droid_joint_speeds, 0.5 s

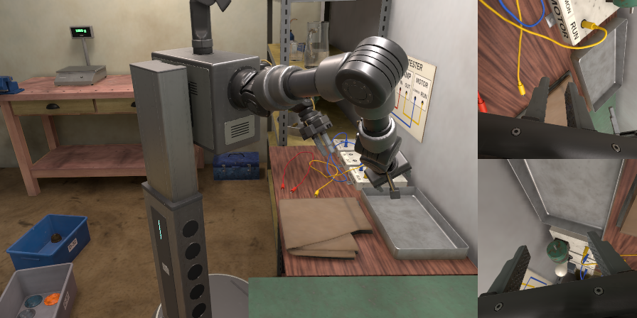R joints 32 115 -87 133 13 -10 31, 341 -527 155, 73 12 -67, -61 55 -57, 77. L joints 81 -11 -89 93 -58 -20 13, 403 -238 141, 8 -58 -81, 11 -80 59, 22. Torso joints 755. Base. Camera -604 -981 672, 57 71 -41, 77 -63 -3

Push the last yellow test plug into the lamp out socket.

[0.00, 0.00, 0.00, 0.00, 0.00, 0.00, 0.00, 0.30, 0.15, 0.00, -0.24, -0.05, 0.24, 0.47, -1.57, 0.80, 0.000, 0.000, 0.000, 0.000]
